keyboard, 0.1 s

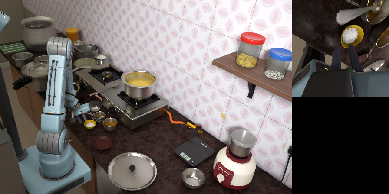R -320 1002 1250, 30 95 7, 92 -31 25, 19. Base. Camera 1061, 3 55 84, 100 -6 0

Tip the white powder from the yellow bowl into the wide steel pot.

> d1 f2
